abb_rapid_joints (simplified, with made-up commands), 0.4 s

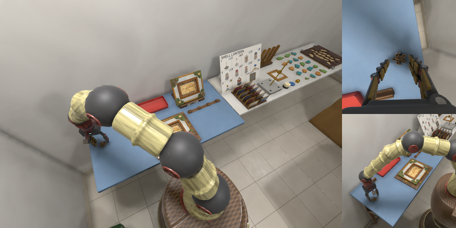R joints -30 33 31 72 0 44 49, 605 327 47, 0 0 -100, 33 94 0, 63. Torso joints 268. Base. Camera 41 159 899, 50 -30 -81, -52 -86 1
MoveAbsJ [-29.6,32.7,31.1,72.2,0.0,43.9,48.9], v10, fine, tool0;
g_MoveTo 62.8;
Set_torso [267.5];
Set_base [0.0,0.0,0.0];

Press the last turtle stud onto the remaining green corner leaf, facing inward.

MoveAbsJ [-29.7,34.3,31.7,71.6,0.1,42.3,49.0], v60, fine, tool0;
Set_base [0.0,0.1,0.0];
